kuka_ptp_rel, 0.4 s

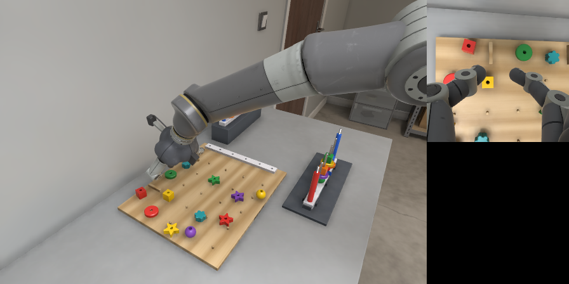R joints -24 61 -31 67 13 34 86, 887 34 116, 49 -17 -85, -15 -98 11, 33, tips 0 -29 176, 30 122 159, 0 27 178, -30 125 157. Torso joints 778. Base. Camera 469 536 595, 40 -76 -52, -88 -47 1

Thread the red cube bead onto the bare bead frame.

PTP_REL {A1 -0.16, A2 14.10, A3 -6.39, A4 -23.06, A5 -7.82, A6 13.32, A7 18.63}
